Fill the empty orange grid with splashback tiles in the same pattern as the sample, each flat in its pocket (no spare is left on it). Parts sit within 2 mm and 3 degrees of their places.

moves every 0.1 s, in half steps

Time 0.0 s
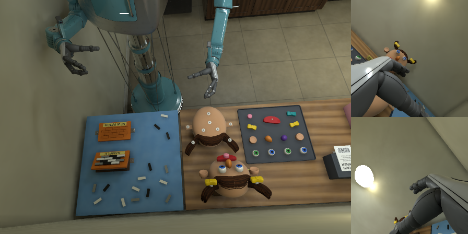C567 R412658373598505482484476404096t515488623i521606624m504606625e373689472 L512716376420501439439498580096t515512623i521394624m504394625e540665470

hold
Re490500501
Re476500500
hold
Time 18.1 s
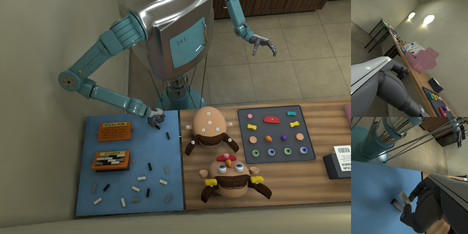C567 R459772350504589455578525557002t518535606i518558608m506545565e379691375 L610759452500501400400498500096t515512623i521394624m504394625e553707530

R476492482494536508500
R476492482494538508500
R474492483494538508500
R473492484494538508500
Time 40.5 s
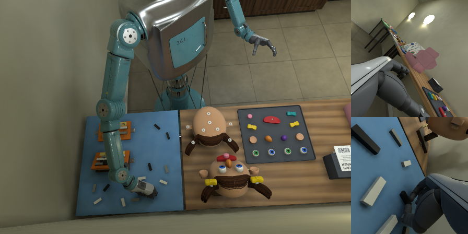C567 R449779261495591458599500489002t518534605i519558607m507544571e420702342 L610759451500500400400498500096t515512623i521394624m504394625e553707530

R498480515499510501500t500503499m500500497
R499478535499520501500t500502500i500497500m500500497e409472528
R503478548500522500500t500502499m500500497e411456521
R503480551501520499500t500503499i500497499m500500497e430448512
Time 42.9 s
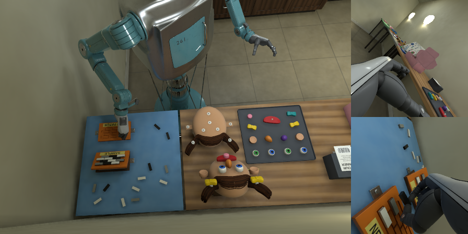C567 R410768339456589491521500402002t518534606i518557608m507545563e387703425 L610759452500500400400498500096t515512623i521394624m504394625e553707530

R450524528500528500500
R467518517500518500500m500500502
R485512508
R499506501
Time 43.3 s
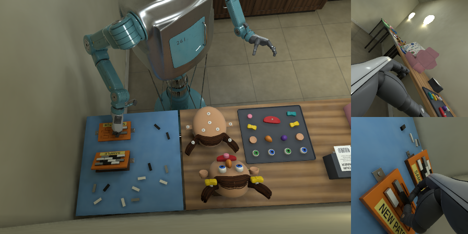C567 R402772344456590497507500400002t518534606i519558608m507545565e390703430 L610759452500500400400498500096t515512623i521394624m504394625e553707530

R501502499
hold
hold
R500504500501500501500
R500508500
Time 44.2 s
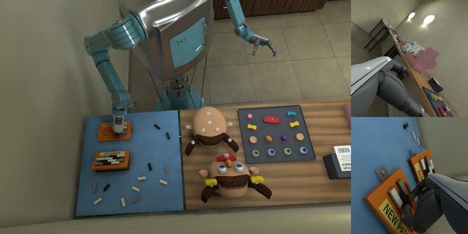C567 R402775344455589498507501400002t518534606i519558608m507545565e390705429 L610759452500501400400498500096t515512623i521394624m504394625e553707530

R503502500
R503502500
R501502501501500499500
R500502500t500503499
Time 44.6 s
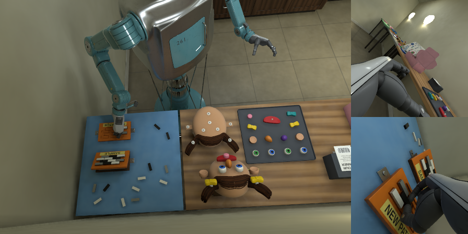C567 R403775344455589498507501400002t517534606i519558608m507545565e391705429 L610759452500501400400498500096t515512623i521394624m504394625e553707530

Rt500501500i500499500
Rt500499500i500501500
Rt500499500i500502500
Rt500498500i500503500
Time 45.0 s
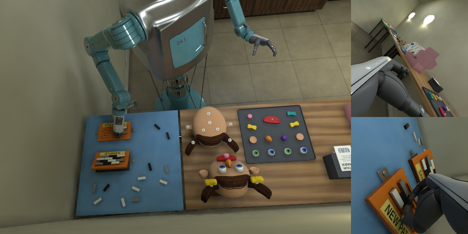C567 R403775344456590498507501400004t517533607i519559608m507545565e390705429 L610759452500500400400498500096t515512623i521394624m504394625e553707530

Rt500497500i500503500
Rt500496500i499505500m500500501
Rt500498500m500499505
Rm500500506
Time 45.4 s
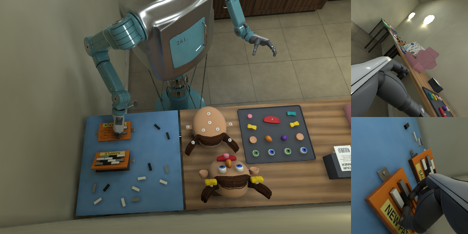C567 R403775344456590498507501400010t517529607i518564608m507544567e390705429 L610759452500500400400498500096t515512623i521394624m504394625e553707530

R500492500m499500505
R501484499499502499500m499499504
R512478487498504491500
R527474470497506484500m500500502
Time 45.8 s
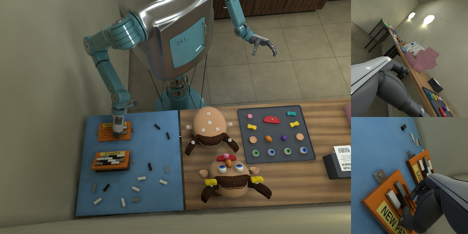C567 R404773343458591498505500400009t517529607i518564608m506543573e390704429 L610759452500500400400498500096t515512623i521394624m504394625e553707530

R544468450497510479500m500500501
R556464437497512476500
R563468430496512474500m500500501e512538436
R565474429496512474500
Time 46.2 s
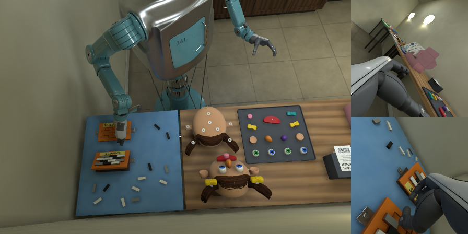C567 R415766331473596498497498400009t517529607i518564608m506543574e391711418 L610759451500501400400498500096t515512623i521394624m504394625e553707530

R566482427496512474500
R565486426494510473500
R566492424494510473500
R566496427496512474500
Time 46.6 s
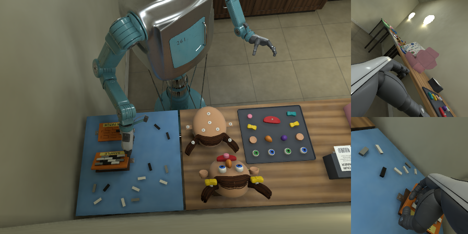C567 R430763315492600497489496401009t517529607i518564608m506543574e399720404 L610759451500500400400498500096t515512623i521394624m504394625e553707530

R566502427496512474500
R566508427494512473500e551526441
R568514426494512473500
R566516427494512473500
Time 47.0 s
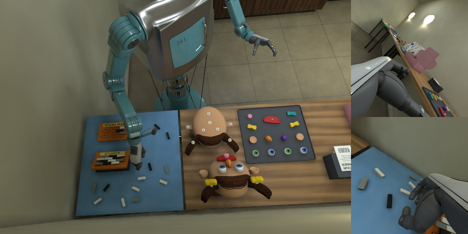C567 R445765299511599494479496402009t517529607i518564608m506543574e411726391 L610759451500500400400498500096t515512623i521394624m504394625e553707530

R565522429494512473500
R563528430494512473500
R559532437494512473500
R551534446496510474500
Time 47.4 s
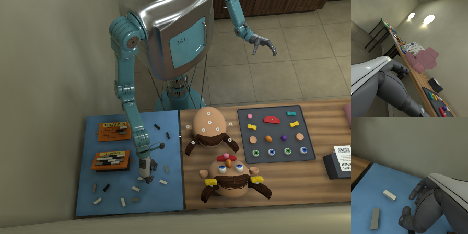C567 R459770285529595489470498405009t517529607i518564608m506543574e424729381 L610759451500501400400498500096t515512623i521394624m504394625e553707530

R536530462495510480500
R523522474495508483500
R511512488
hold
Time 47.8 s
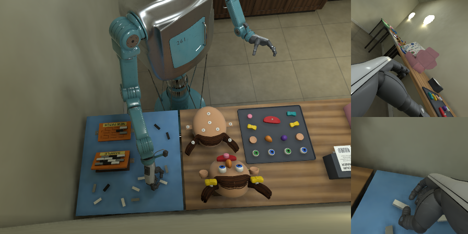C567 R465775278540590485465500406009t517529607i518564608m506543574e430729378 L610759452500501400400498500096t515512623i521394624m504394625e553707530

R500500500
hold
hold
R504510499
R507520496
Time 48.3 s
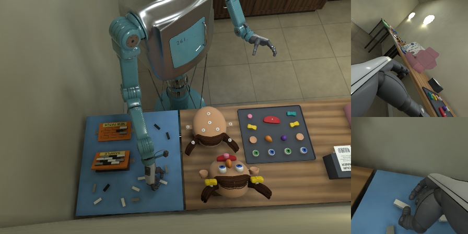C567 R465776278540590485465500406009t517529607i518564608m506543574e431729378 L610759452500500400400498500096t515512623i521394624m504394625e553707530

R507522496
R504520499
R501516501
R500510500
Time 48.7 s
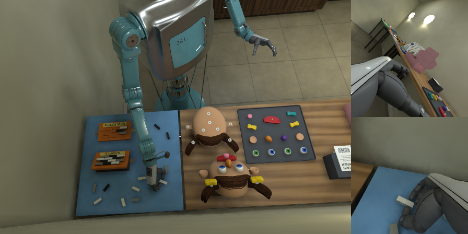C567 R466780278540590485465500406009t517529607i518564608m506543574e432729377 L610759452500500400400498500096t515512623i521394624m504394625e553707530

hold
hold
Rt500503500i500497500
Rt500505500i500495500
hold
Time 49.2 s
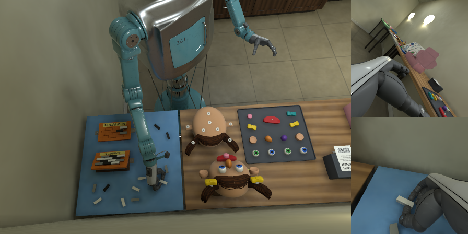C567 R466780278540590485465500406005t518532606i518561608m506543574e432729377 L610759452500500400400498500096t515512623i521394624m504394625e553707530

Ri501495500
Ri501495500
Rt500499500i500499500
Rt500500499i500499499m500500499
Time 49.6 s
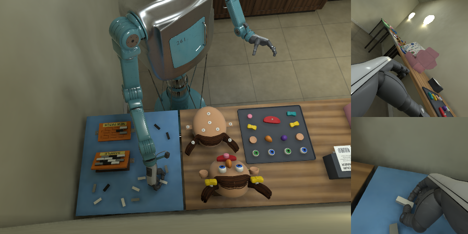C567 R466780278540590485465500406002t518533606i519558608m506543574e432729377 L610759452500500400400498500096t515512623i521394624m504394625e553707530

Rt500503497i500496497m500500497
Rt500505497i501494497
R500494500t500504498i501496498m500500497
R499486501t500503500i501496499m500500497
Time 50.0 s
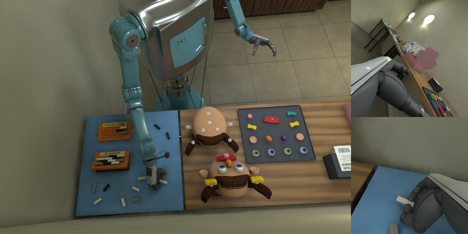C567 R466779278540590485465500406001t518534605i519558607m506544571e432729377 L610759451500500400400498500096t515512623i521394624m504394625e553707530

R491472508500498500500t500502500i500497499m500500497
R479458519500494500500m500500497
R463446533500490500500m500500497
R452438546500488500500m500500497
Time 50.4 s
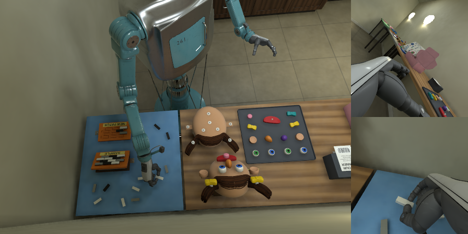C567 R461770283540591487469500405002t518534606i518558608m506544567e426729381 L610759451500500400400498500096t515512623i521394624m504394625e553707530

R443438554501488501500i501496498m500501498e417484539
R440446559501488501500t500504498m500501498
R436460563501488501500i501495498m500501498
R430470566501488501500t501505497i501495497
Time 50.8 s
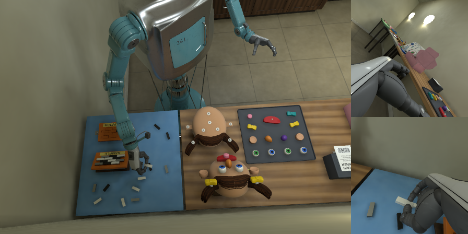C567 R448760296540591491477500403002t518534606i519558608m506545564e409725391 L610759451500500400400498500096t515512623i521394624m504394625e553707530

R428482567501488501500t501506497i501494496
R428490567500488500500m500500499
R427502568501488501500
R428510570501488501500i501494497
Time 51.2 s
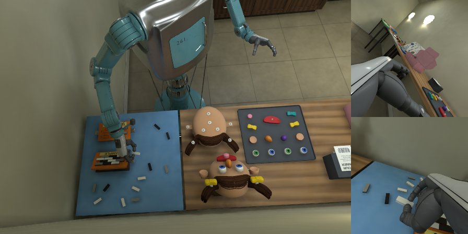C567 R432758310540592494486500401002t518534606i518558608m506545563e395716405 L610759452500500400400498500096t515512623i521394624m504394625e553707530

R428518570500488503500t500503499i501496499
R428524567499490501500t500502499i501497499
R430532566501490501500m500500501
R433536563501488501500i500497498m500500502e468446542
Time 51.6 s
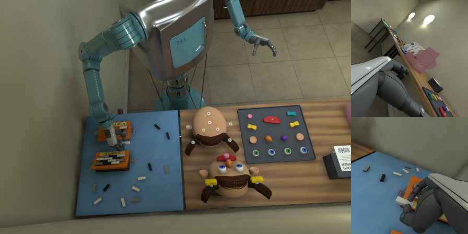C567 R418764325539592497494500400002t518534606i519558608m506545563e385705418 L610759452500500400400498500096t515512623i521394624m504394625e553707530

R439538558501488501500e487468536
R445538552501490501500e507492534
R455534543501490501500t500503499e518508529
R467530535501492501500i501496498m500500499e522514521
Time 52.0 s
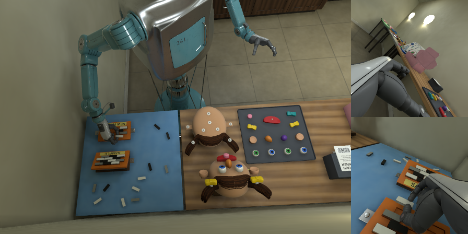C567 R407771335538592501501500400002t518534606i518558608m506545565e385701425 L610759452500501400400498500096t515512623i521394624m504394625e553707530

R482522519t500504498i501495497
R494512505500498500500i501496498m500500498
Rt500502499i501497498m500500499
Rm500500501
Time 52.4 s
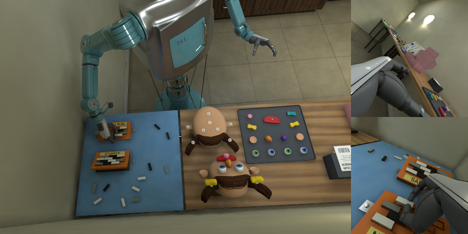C567 R405773336538592501503500400002t518534606i519558608m506545563e387703426 L610759451500500400400498500096t515512623i521394624m504394625e553707530

hold
hold
R501504501499500501500
R501508501
R500510500
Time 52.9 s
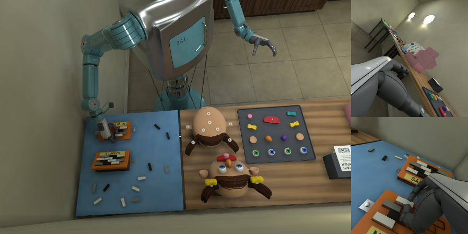C567 R405774336538593501503499400002t518534606i519558608m506545564e388703426 L610759451500500400400498500096t515512623i521394624m504394625e553707530

R500510500
R500508500
R500506500
hold
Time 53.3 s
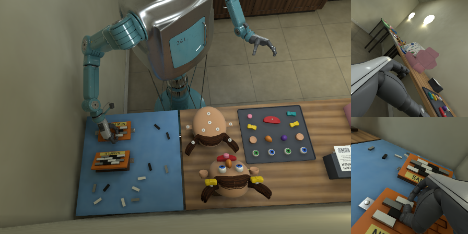C567 R405776336538593500503499400002t518534606i519558608m506545564e388704426 L610759452500500400400498500096t515512623i521394624m504394625e553707530

R503502500
R503504500
Ri500497499
Rt500501500i500499500
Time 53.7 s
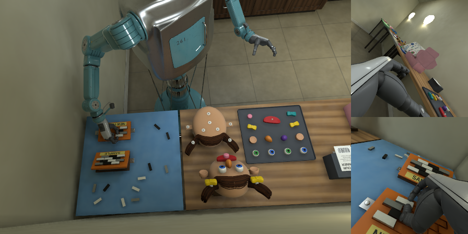C567 R406776336537593501503499400002t518534606i519558608m506545564e388704426 L610759452500500400400498500096t515512623i521394624m504394625e553707530

Rt500499500i500501500
Rt500498500
Rt500497500i500502499
Rt500496501i500502500
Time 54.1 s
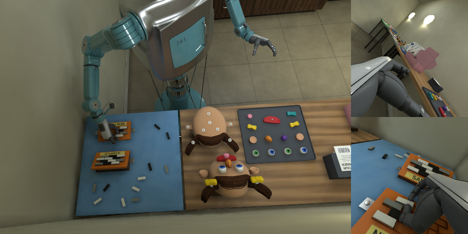C567 R406776336537593501503500400004t519533605i519559608m506545564e388704426 L610759452500500400400498500096t515512623i521394624m504394625e553707530

Rt500495501i500504500
Ri500503500
Rt499495502
R500496503
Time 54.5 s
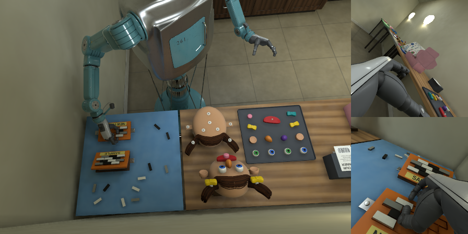C567 R406776336537593501503500400009t519530605i519563608m506545564e388704426 L610759452500500400400498500096t515512623i521394624m504394625e553707530

R500488500
R496480487496494504500
R496472471494488511500t499502500i499501500m500499504
R494462457492484515500m500500506
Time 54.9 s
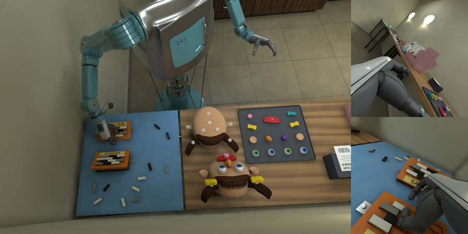C567 R405772334534594500507498400011t518527607i519563608m506544565e386702424 L610759452500500400400498500096t515512623i521394624m504394625e553707530

R493454444491480516500m500500506
R491450439490480519500m500500505
R492452437490480519500t500501500m500499504
R491454436490480519500m500500502
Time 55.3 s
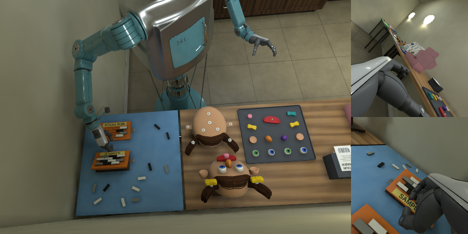C567 R403762321522598498522493403009t517529607i518564608m506544573e380699415 L610759451500500400400498500096t515512623i521394624m504394625e553707530

R489458434490480519500m500500501
R490460431490480519500m500500501
R491464430489480518500
R491470427489480518500
